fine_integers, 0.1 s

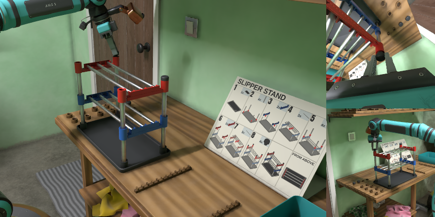R 571 274 326, 34 -5 -94, 15 99 0, 24. Base. Camera 428 -1048 671, 23 88 -41, 97 -25 2
57061,27356,32597,2151,27867,-317,2417,0,0,0

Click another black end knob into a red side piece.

57061,27287,31915,2156,27868,-314,25,2,1,0
